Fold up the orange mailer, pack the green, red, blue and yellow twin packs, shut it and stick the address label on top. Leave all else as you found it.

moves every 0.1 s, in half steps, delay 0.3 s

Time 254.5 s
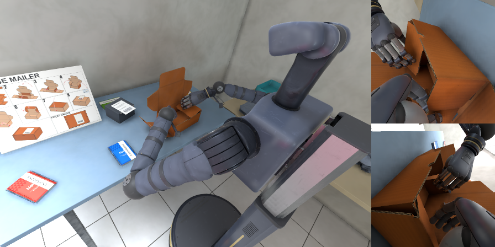C541 R522657472447577536433488427052t516512624i520579625m504579625r488579622l472581609e640625465 L491663438453579540435500424000t516461624i521449625m505448625r487449621l472450609e477644328

R506498508487500511500i500499500
Rt500502500 L498514501
R499502504498500501500
Ri500498500
Lt507467483r500501500
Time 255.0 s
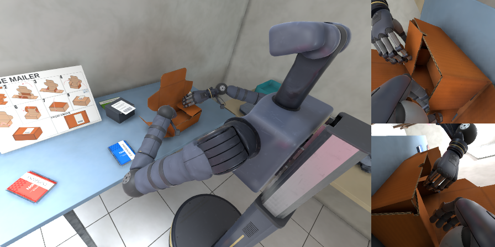C541 R524656473439574528434472430052t514514625i521581625m504580625r488580622l472582609e644627463 L491663438455581538435500424000t516461624i521449625m505448625r487449621l472450609e476644329

hold
Rt501501499
hold
Ri500497500
hold
L495512503495502497500
L495510503
Rt501501501 L495508503495500495500
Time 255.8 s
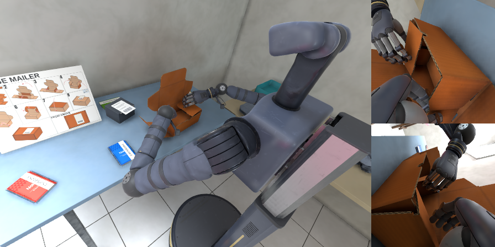C541 R524656473439574527435472430051t515514624i521580625m504580625r488580622l472582609e644627462 L491663438455581538435500424000t516460624i521449625m505448625r487449621l472450609e476644329

L495506503495500495500
L495506503
Rt500501500 L497508503497500497500
hold
hold
